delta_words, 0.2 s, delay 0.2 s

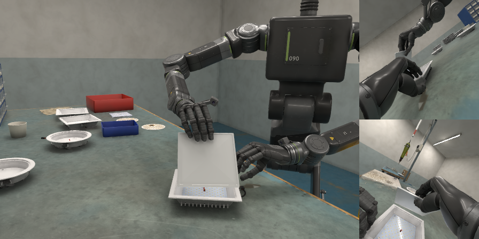R 73 207 708, 25 67 -70, 4 -73 -69, 0, tips 16 39 123, 23 53 125, 5 54 124, -12 53 121, -27 53 109. L 174 323 760, -71 69 -13, 68 72 12, 27, tips 15 -26 124, 21 -68 125, 4 -67 125, -12 -68 122, -28 -70 109. Camera 363, 0 22 98, 100 -1 0

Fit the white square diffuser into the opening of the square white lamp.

R right 0t499513495i497487494m500498499r500499499l500499500 L right 1 down 5 open 1t500500500i500500500m500500500l500500500
